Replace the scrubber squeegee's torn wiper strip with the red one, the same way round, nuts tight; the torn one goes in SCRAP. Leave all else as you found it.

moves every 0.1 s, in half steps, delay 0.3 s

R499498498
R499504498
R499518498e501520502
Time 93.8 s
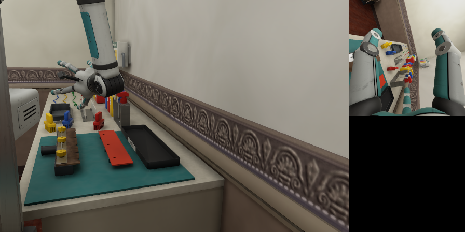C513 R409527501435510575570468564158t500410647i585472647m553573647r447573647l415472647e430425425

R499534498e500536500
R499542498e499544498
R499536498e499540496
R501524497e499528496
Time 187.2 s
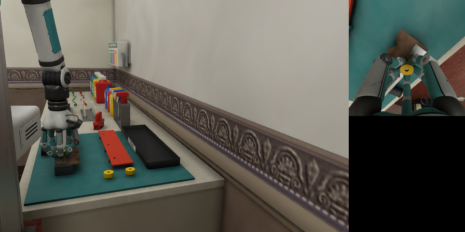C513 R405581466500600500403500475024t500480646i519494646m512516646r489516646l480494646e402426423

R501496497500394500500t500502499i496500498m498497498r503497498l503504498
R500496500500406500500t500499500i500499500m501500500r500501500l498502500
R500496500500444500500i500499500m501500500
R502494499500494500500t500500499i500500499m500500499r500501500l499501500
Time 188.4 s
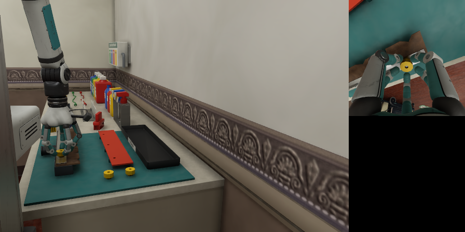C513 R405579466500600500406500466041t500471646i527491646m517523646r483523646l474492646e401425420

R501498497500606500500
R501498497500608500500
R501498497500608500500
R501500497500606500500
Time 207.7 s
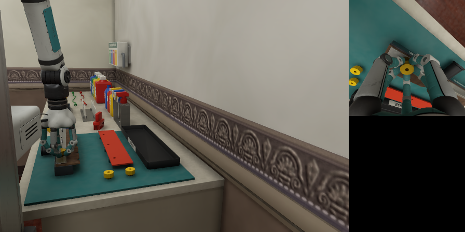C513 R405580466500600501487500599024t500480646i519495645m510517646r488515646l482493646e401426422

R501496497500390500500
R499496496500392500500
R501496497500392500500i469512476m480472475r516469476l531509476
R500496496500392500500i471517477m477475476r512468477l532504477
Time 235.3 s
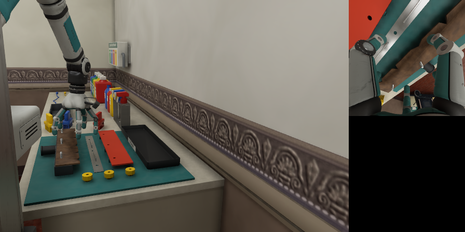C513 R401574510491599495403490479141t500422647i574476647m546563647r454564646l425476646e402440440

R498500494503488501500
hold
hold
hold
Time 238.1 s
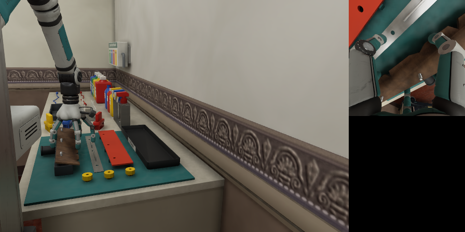C513 R399584507498600498405498469143t500422647i577476646m546563647r453566646l425476646e399443443

R506506500495500515500i501499500m500497500r501495501
R506506500495500515500
Rm499496500r501494501
Rr501494501
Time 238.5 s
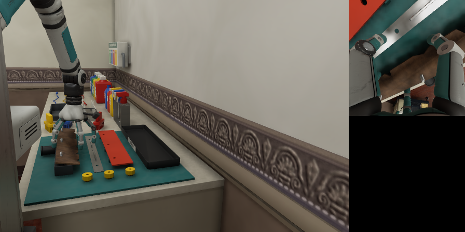C513 R399585509492600497407492463144t500422647i574476647m547566647r454566646l425476646e401445444

Rm499495501
Rt500501500i499501500m500496501r500496501l503501500
Rt500504500i496502500m500498501r500498501l506502501
hold
Rt500503500i496501500r500499501
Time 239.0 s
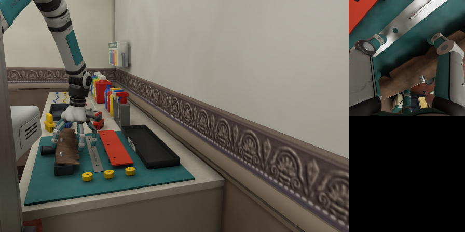C513 R399586508486599494408485463143t500422647i575476647m546566646r453566646l425476646e403447446

Rt500502500i496501500m500498501l502501500
Rm501498500r500499500
Rr499499500
Rt500502500
Rt500500501i496501500m498494501r502495501l504501500
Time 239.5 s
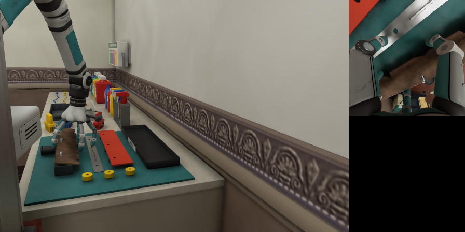C513 R400586509486599494408485463143t500426647i569478647m547567646r453567647l431478647e403447446

Rt500504501i490503501m494489503r506490503l509503501
Rt500508501i485505501m491484503r509484503l515504501
Rm491484503r509485503l513504500
Ri491504500
Rl505504500
Rt500493499i512499499m498494500r503493499l487499499
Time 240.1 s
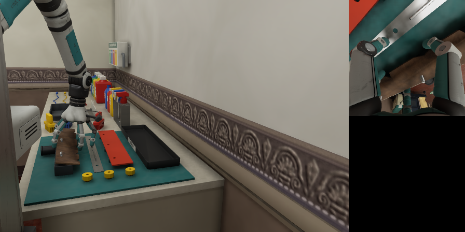C513 R399586508486599494408485463134t500432648i559479648m545565647r455565647l440479648e403447446

R504498500i515498499m498492500r503492499l485499499
R503498501i516498498m497491499r504491499l484499498
R502496499i511499498m496490500r505490500l489499498
R502496499m496490500r505490500
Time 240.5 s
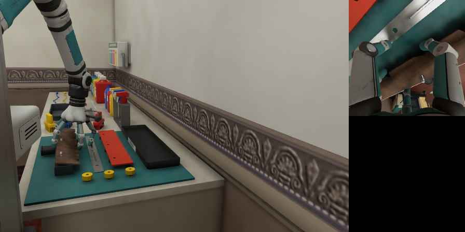C513 R399586508486599494408485463134t500432648i561478648m545565647r455564647l439478647e403447446

Ri503501499m495489500r505490500l496501499
Rr505490501l499502500
Ri500503500m495489501r506489501l500503500
Ri499503501m494489502r506489502l501503501
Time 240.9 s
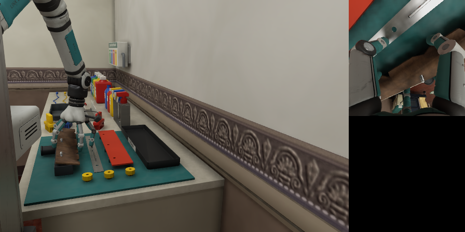C513 R398587508486599494408485463133t500428647i573476646m545562645r456561645l427476646e403447446

R505494502i498504501l502503501
R504492500504500494500i497504501m494488502r507488502l503504501
R504488500506500487500i496504501m493488502l504504501
R503486501508500482500i496505501m493487502r507487502l505505501
R503488501508500482500i495505500r508487502
R503486501506500487500m493486502r508487503l506506501
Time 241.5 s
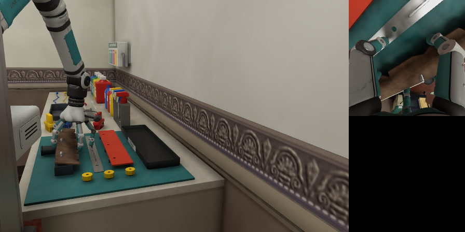C513 R398586508489599496408489463132t500428647i573476646m544561645r456561645l427476646e401445445

R504484500503500492500i494506501m492486502r508486502
R504488500502500495500i494507501l507507501
R504490500
Ri493508501m492486501r507486501l508508500
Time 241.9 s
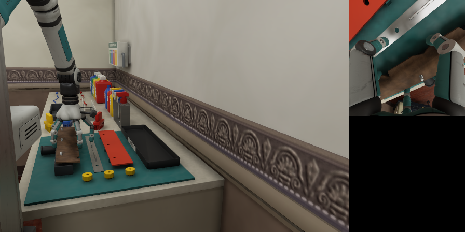C513 R398584508499600500407499463131t500428647i572475646m544560646r457560646l428475646e399443443

hold
Ri492509501m492485501l508509500
Rr507485501l508509501
R504494500i492509501l508509501
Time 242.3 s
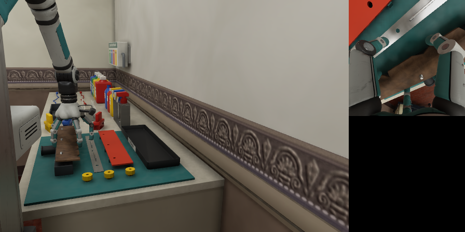C513 R398583508502600501407502463130t500428647i571476646m543560646r457560647l430476646e398442442

R504480500i492510501m492484501l509510501
R504466500i491510501
R508458503
R519462505i491511501r507484500l509511501
R549474515500500500500m492484501l509512502
R579486527i491512502l510512502
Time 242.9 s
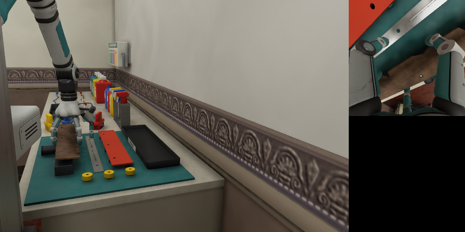C513 R399579508502600501407502463129t500428647i570476646m543559646r458559647l430475646e398440439

R597492533499500498500i491513501m492483501l510513502
R599494534501500497500
R597494533i490514501l510514501
R597496533
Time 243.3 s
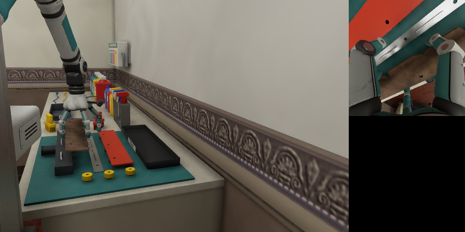C513 R408575512502600501407502463129t500428647i570475646m542559646r458559646l431475646e402440439

R597496533l510515501
R597498533501500497500i490515501r507484501
R592500533l510516501
R587502530501500497500i490515500l510516500
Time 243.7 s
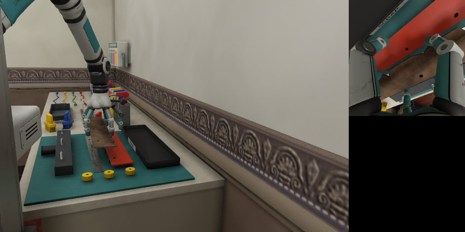C513 R432574520503600501407503463129t500428647i569476647m542559647r458559646l431475647e414447444

R579506527i489516500
R574510525l511516500
R569512522i490516500m493482501l511517500
R566512521501500497500i490517500
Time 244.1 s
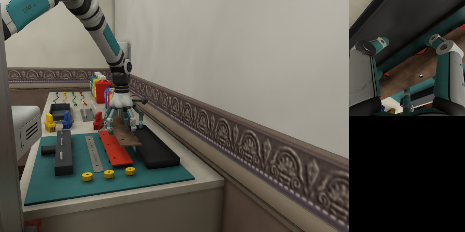C513 R451575527504600501407504463129t500428647i569476647m542559647r458559646l431476647e423455447

R560512522l510517500
R554512517r506483502
R537508511i490517500l510517500
R517502504i490518500r506482502l510517500
